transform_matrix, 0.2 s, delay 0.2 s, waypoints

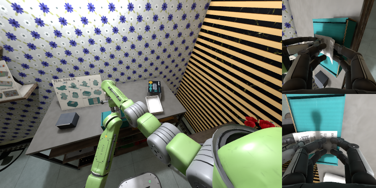R 609 51 911, -12 0 -99, 99 1 -12, 8, tips 18 -14 146, 18 10 145, -18 10 145, -18 -14 147. L 533 50 928, 62 1 -78, -78 0 -62, 16, tips 18 18 146, 18 -15 146, -18 -14 146, -18 17 146. Base. Camera 109 -23 1565, 69 -20 -70, -28 -96 0
right matrix: -0.007 0.992 -0.125 0.609 1.000 0.007 0.002 0.051 0.003 -0.125 -0.992 0.911; gripper: 0.008; thumb: 0.018 -0.014 0.146; index: 0.018 0.010 0.145; middle: -0.018 0.010 0.145; ring: -0.018 -0.014 0.147
left matrix: 0.006 -0.784 0.620 0.533 -1.000 -0.004 0.006 0.050 -0.002 -0.620 -0.784 0.928; gripper: 0.016; thumb: 0.018 0.018 0.146; index: 0.018 -0.015 0.146; middle: -0.018 -0.014 0.146; ring: -0.018 0.017 0.146
base: 0.000 0.000 0.000

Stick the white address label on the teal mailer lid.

right matrix: -0.006 0.990 -0.139 0.606 1.000 0.006 0.000 0.051 0.000 -0.139 -0.990 0.901; gripper: 0.022; index: 0.018 0.025 0.150; middle: -0.018 0.025 0.151
left matrix: 0.007 -0.780 0.626 0.527 -1.000 -0.005 0.004 0.050 0.000 -0.626 -0.780 0.929; gripper: 0.020; thumb: 0.018 0.020 0.147; middle: -0.018 -0.015 0.146; ring: -0.018 0.020 0.147
